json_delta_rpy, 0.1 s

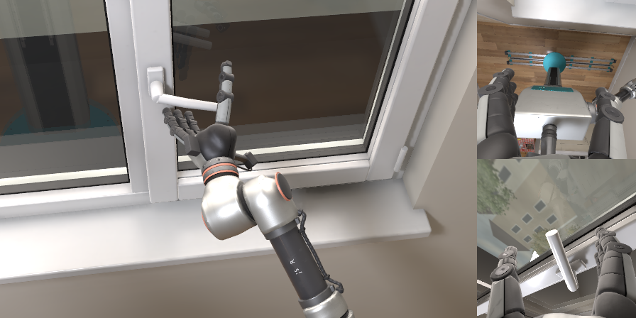R 636 -410 1395, 99 8 9, 2 57 -82, 126, tips 0 -76 145, 23 69 148, 0 72 148, -23 73 147. L 335 -9 1620, 0 0 -100, 0 -100 0, 126, tips 0 76 145, 23 -74 147, 0 -74 147, -23 -74 147. Camera -206 -311 2381, 57 -12 -81, -14 -99 4

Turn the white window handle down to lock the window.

{"right": {"position": {"x": -0.2, "y": -8.1, "z": 9.4}, "rotation": {"roll": -3.9, "pitch": -1.1, "yaw": 0.0}, "index": {"index_x": 0.0, "index_y": 1.2, "index_z": -0.8}}, "left": {"position": {"x": 0.0, "y": 0.2, "z": 0.0}}}
